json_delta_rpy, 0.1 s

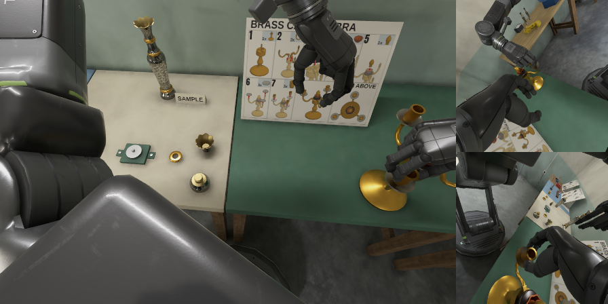R 413 -124 218, -1 2 -100, -51 86 2, 28, tips 15 25 125, 24 68 126, 6 68 125, -10 40 66, -21 39 59. L 426 99 293, 0 0 -100, -4 100 0, 36, tips 15 -21 124, 24 -73 126, 6 -72 125, -10 -40 66, -22 -39 59. Base. Head 35 57. Camera 69 40 609, 41 32 -85, 58 -82 -2

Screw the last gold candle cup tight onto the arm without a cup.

{"right": {"rotation": {"roll": 0.0, "pitch": -0.2, "yaw": 11.2}}, "left": {"grip": 0.38}}
